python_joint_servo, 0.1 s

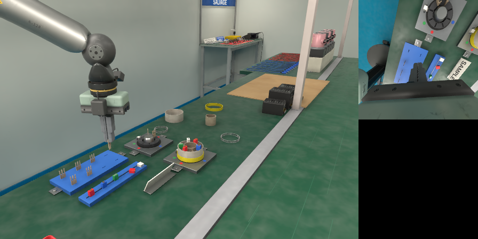R joints 40 22 -8 99 3 59 -75, 388 -362 84, 0 0 -100, 44 -90 0, 1. Torso joints 331. Base. Camera -23 -879 386, 76 53 -37, 57 -82 -1
arm.servo_j([0.701, 0.381, -0.132, 1.734, 0.056, 1.035, -1.303])
arm.gripper.move(0.001)
torso.move(0.331)
base.move(0.000, 0.000, 0.000)

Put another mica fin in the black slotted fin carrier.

arm.servo_j([0.698, 0.406, -0.095, 1.690, 0.043, 1.048, -1.407])
arm.gripper.move(0.000)
